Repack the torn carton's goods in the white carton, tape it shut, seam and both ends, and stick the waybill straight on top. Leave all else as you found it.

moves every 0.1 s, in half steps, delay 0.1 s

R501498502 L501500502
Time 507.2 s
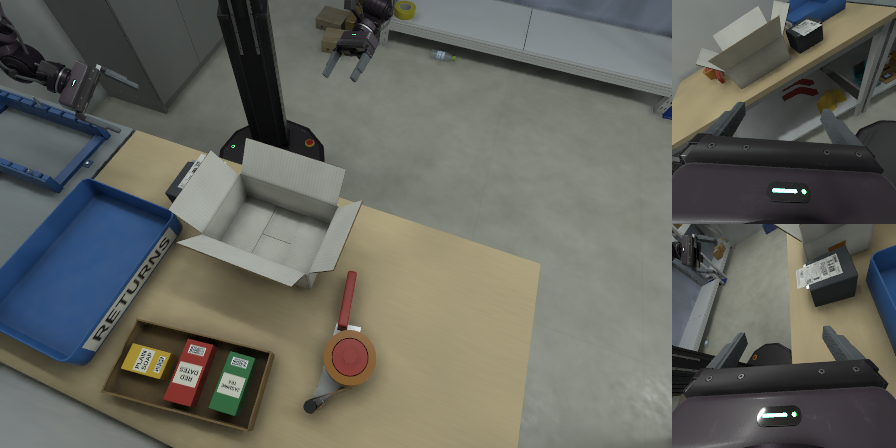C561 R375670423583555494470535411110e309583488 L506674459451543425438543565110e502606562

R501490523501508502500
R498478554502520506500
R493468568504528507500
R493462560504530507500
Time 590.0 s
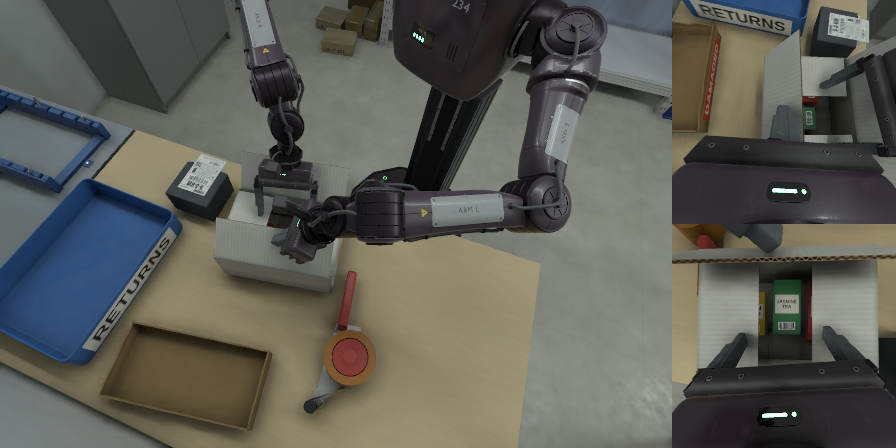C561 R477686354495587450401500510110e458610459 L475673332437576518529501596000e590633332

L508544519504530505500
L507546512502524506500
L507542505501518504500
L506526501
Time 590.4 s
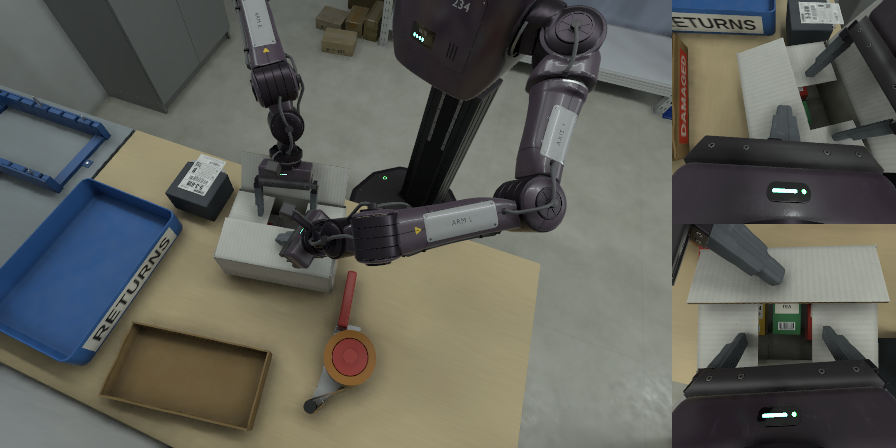C561 R477686354495587450401500510110e459610458 L476682336439571535549500587000e589636333

hold
L506508498499502498500
hold
hold
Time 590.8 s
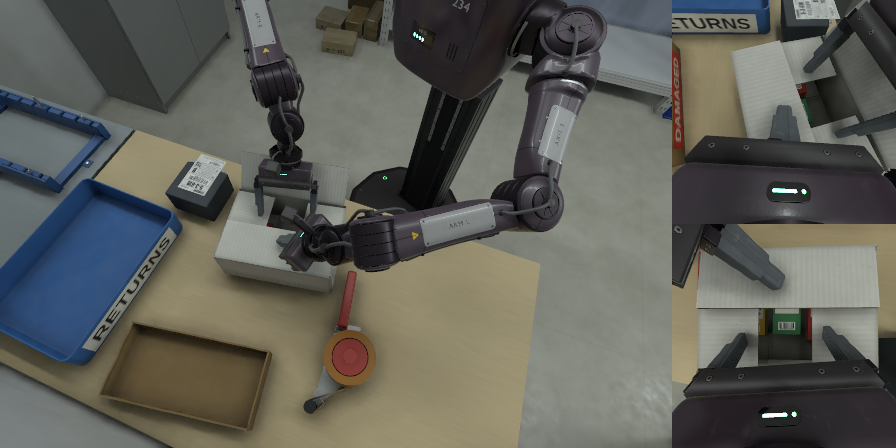C561 R477686354495587450401500510110e459610458 L476683336440571536551500586000e588636334

R505462525 L503506497
R508422548
R509404555 L504504499499498498500
R509408558e494456543
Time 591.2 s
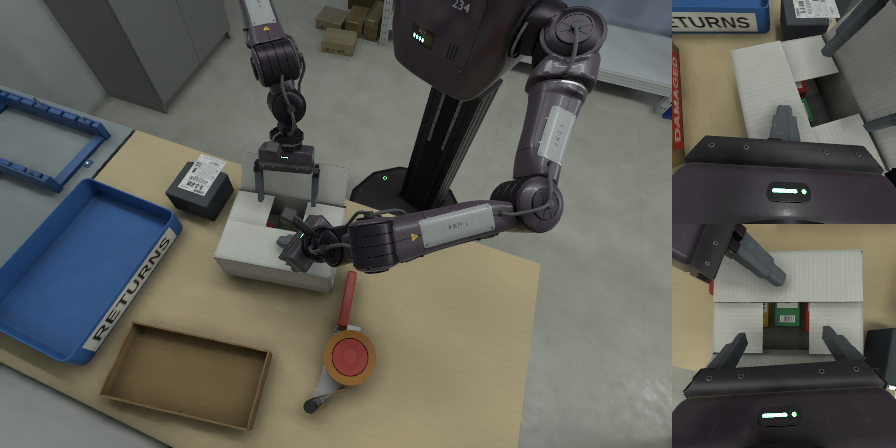C561 R478675361495587450401500510110e457606463 L476683336440571536551500586000e588636334

R513430569500502500500e494466556 L504504499
R519460583e496484568 Le492504506
R519488593
R518514591
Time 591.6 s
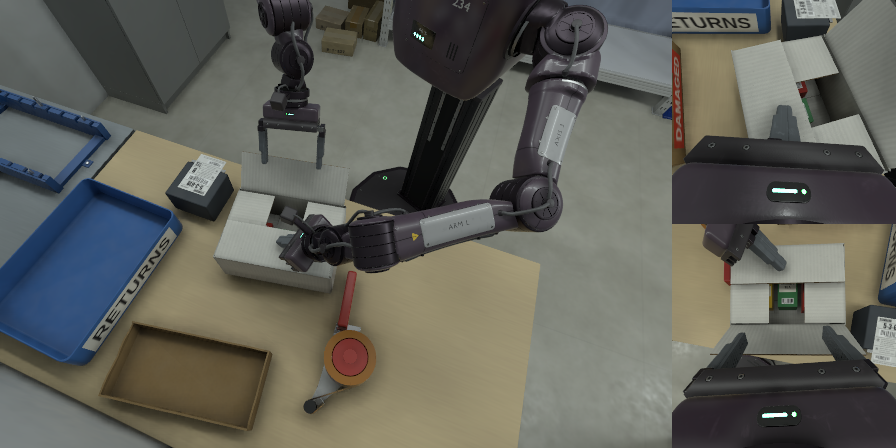C561 R482663377494586450401500511110e456599477 L476683336440572535550500586000e588636334

R514540564
R507554531
R501538492
R495514465
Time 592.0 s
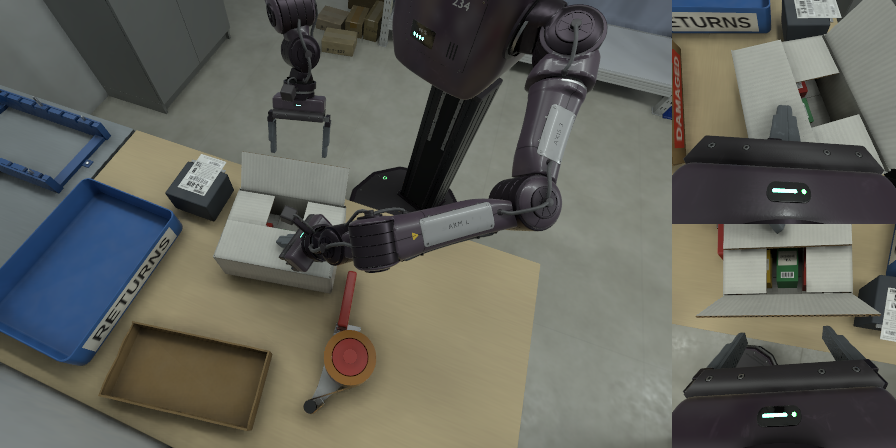C561 R483672388494587450401500511110e456603489 L476683336440572535550500586000e588636334

R492492452
R492478449
R492478449
R491484445
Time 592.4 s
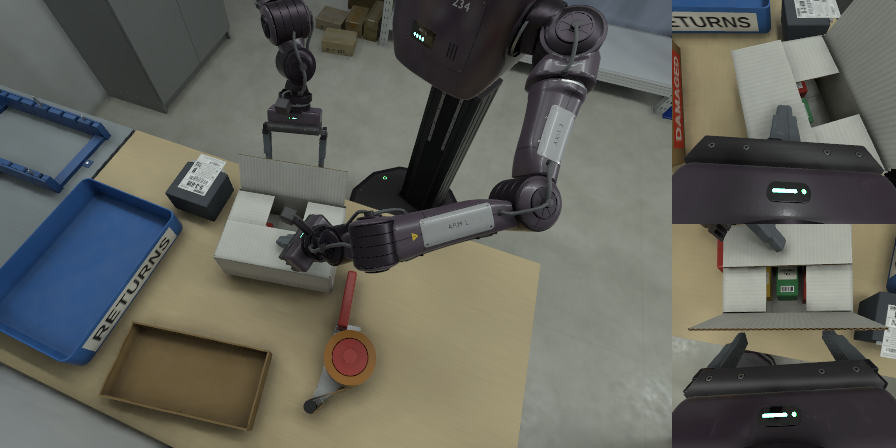C561 R481670378494587451401500511110e455603481 L476683336440572535550500586000e588636334

R491490442e504490445
R493498444
R491506445
R491516448
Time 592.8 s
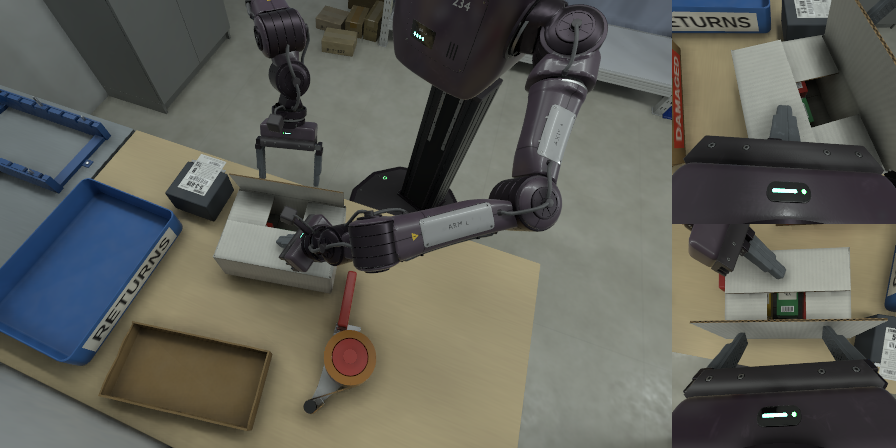C561 R479669365494587451401500512110e456601470 L476683336440572535550500586000e588636334

R493524451
R494530455
R497538461
R497542468
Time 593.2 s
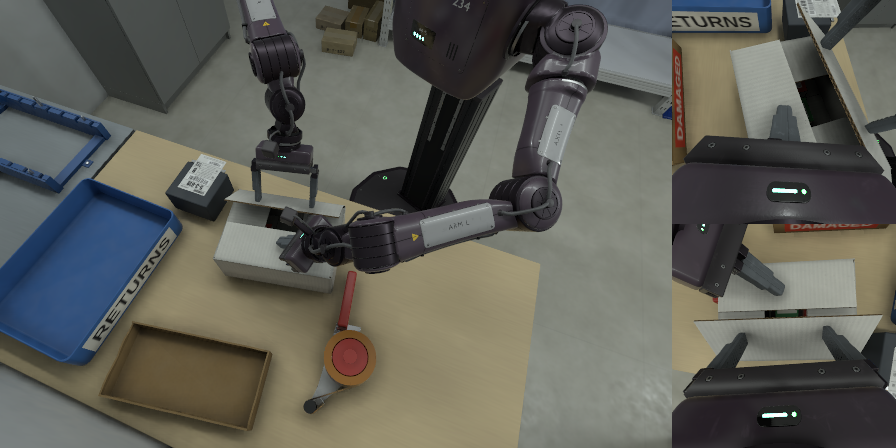C561 R477675355494587451401500512110e458604460 L476683336440572535550500587000e588636334

R498542478
R500538487
R502526493
hold
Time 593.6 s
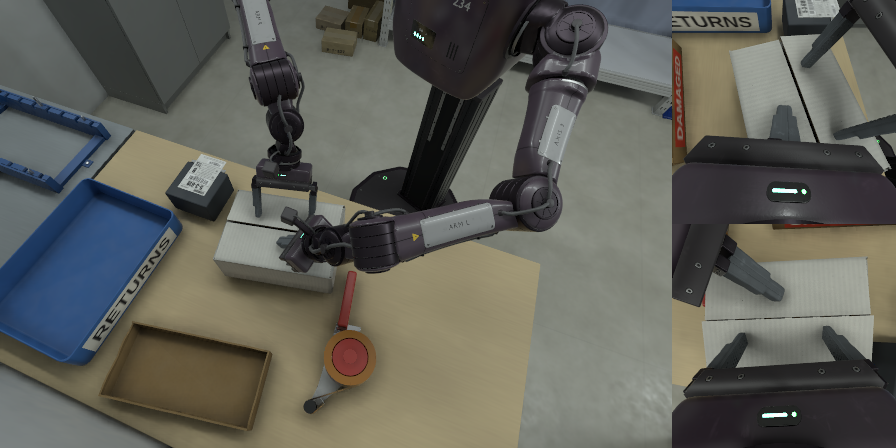C561 R476683351494587451401499512110e459608455 L476683336440572535550500587000e588636334

R501504502500500500500
hold
R503500503 L504500502
R503480510 L510482497
R505456519 L516458492
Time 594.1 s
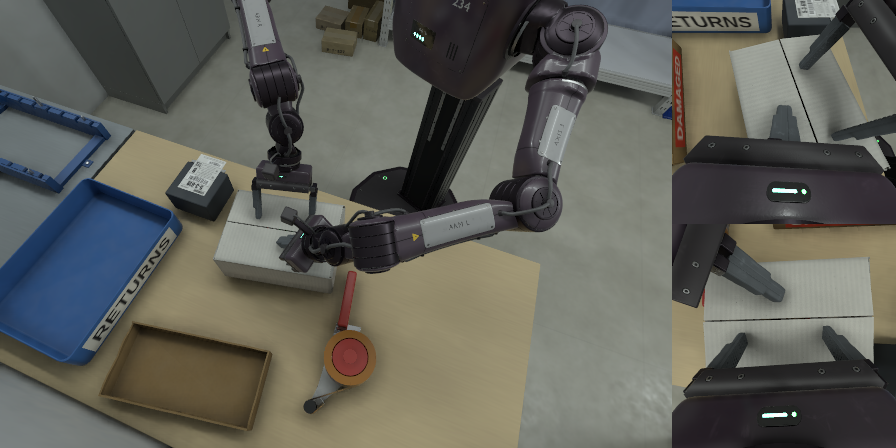C561 R477682351494587451401500511110e460608455 L476682336440572535550500586000e588636334

R506440526 L521440488
R507432528 L521430488e506460482
R507420528e498460520 L520420486e508444478
R506420526 L518420488e509438480
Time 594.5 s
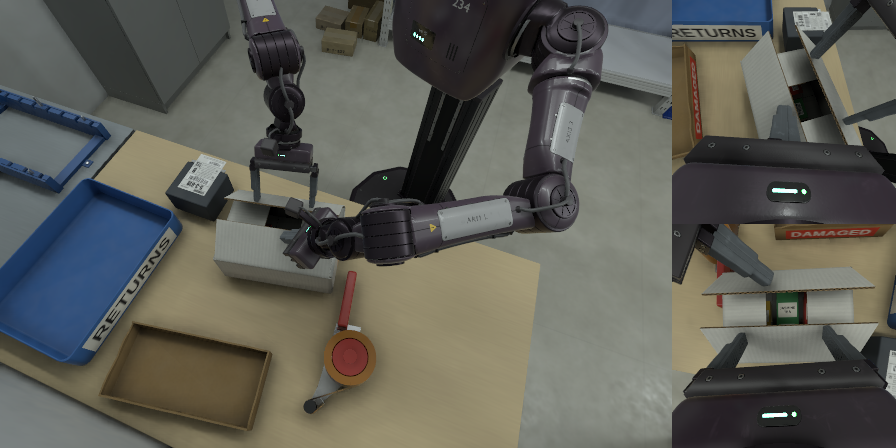C561 R478669355494587451401500512110e458603459 L480669333440572535550500587000e591631331

R504448517 L512448495e503456487
R502484509 L504484499
hold
hold
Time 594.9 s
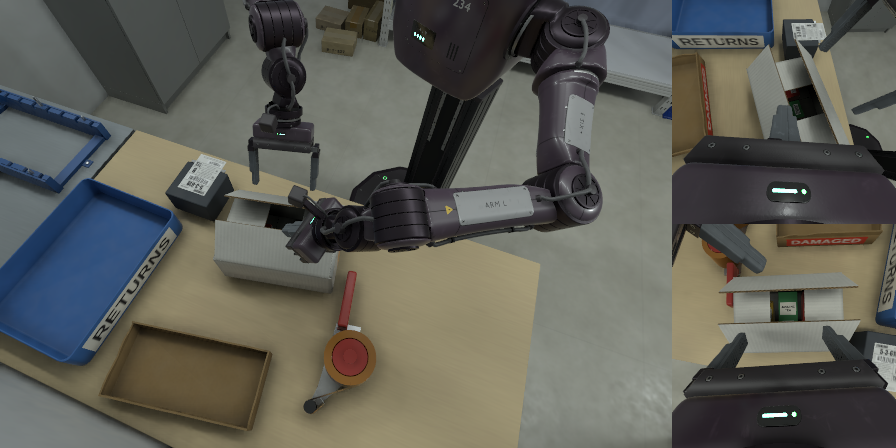C561 R478660358494587451401500512110e458597462 L482660331440572535550500587000e593622328

hold
L504496505
hold
R504498502
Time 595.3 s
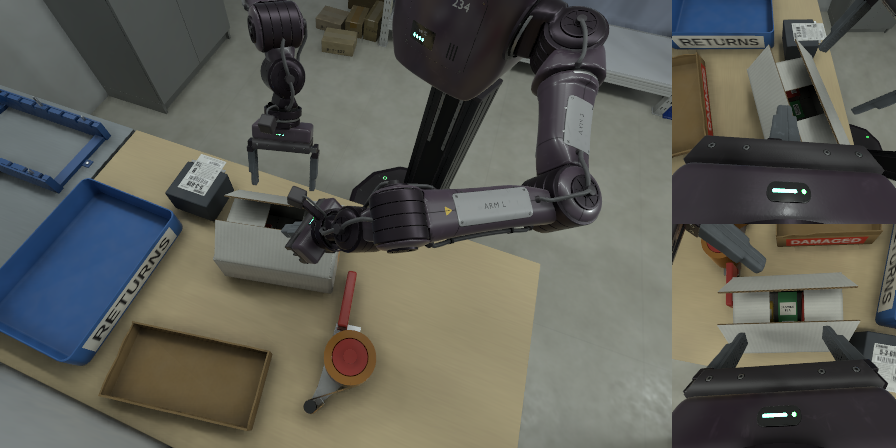C561 R478660358494587451401500512110e458597462 L482660331440572535550500586000e593622328

hold
hold
hold
hold
B500504501
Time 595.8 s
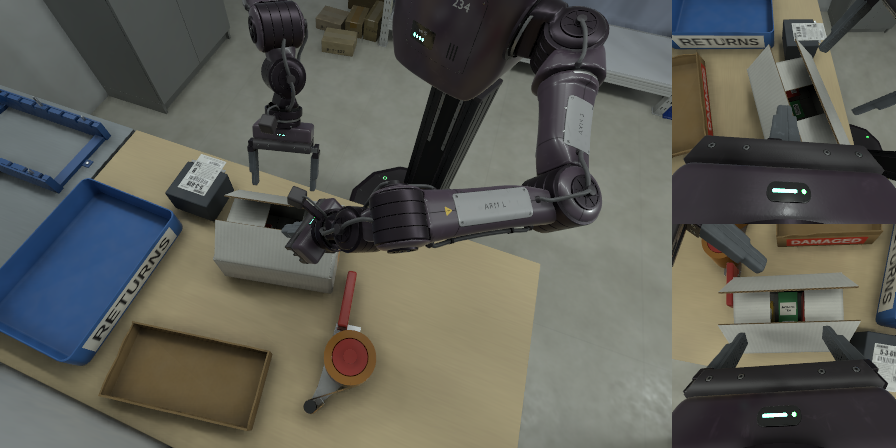C561 R478660358494587451401500512110e458597462 L482660331440572535550500587000e593622328

B501515505
B501529509
L509500492 B502541513
R512498493 B502548516
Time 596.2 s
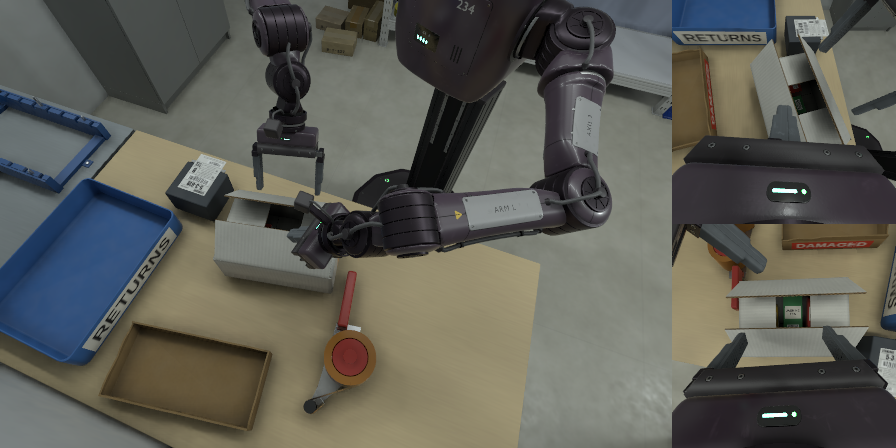C561 R485660351495587450400500510110e466597450 L489660324440572534549500587000e604622320

B502547516
B501540513
B501528509
B501512504
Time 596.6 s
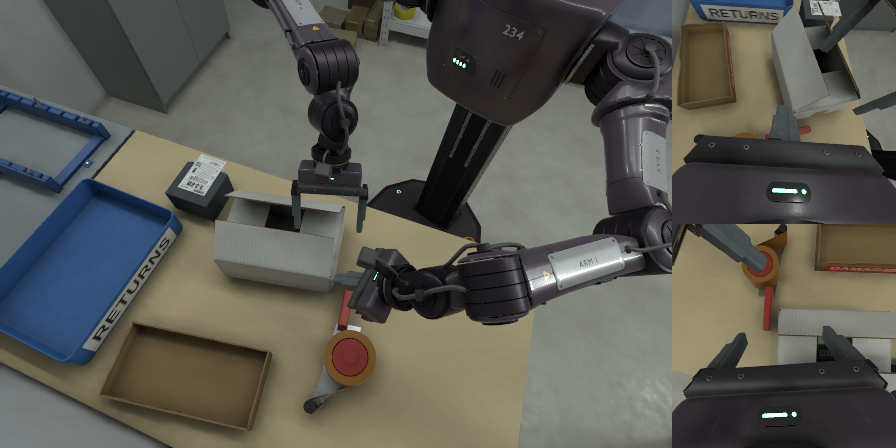C561 R504660331497587451400499505110e476597435 L509660304438572532545499589000e619622309

hold
hold
hold
hold
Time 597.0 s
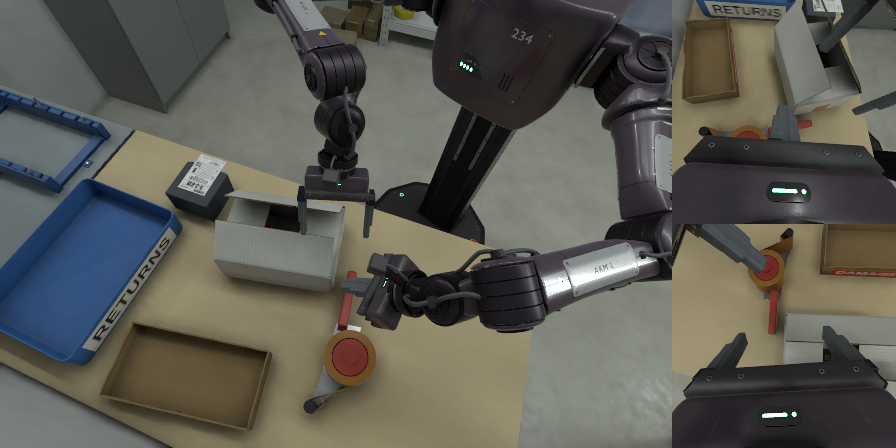C561 R504660331498587450400500505110e478597433 L509660304438572531544500590000e621622307

hold
hold
hold
hold
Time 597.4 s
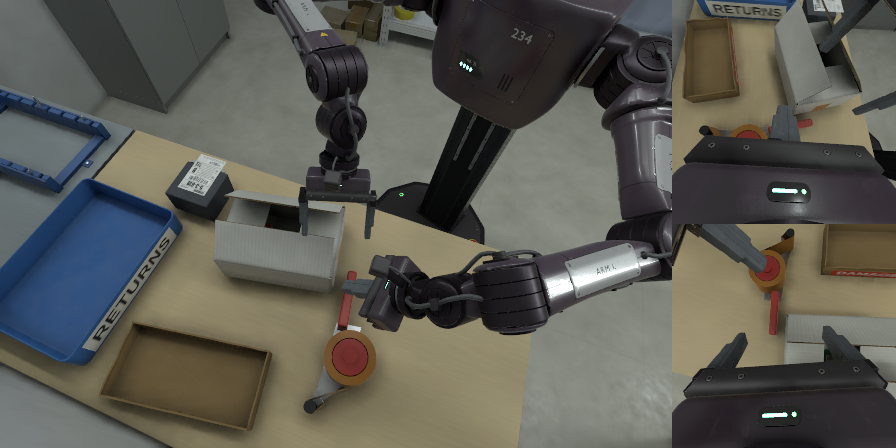C561 R506660329497587450400500505110e478597432 L511660303438572531544500590000e622622307

hold
R501482502
R501468502
R503476503
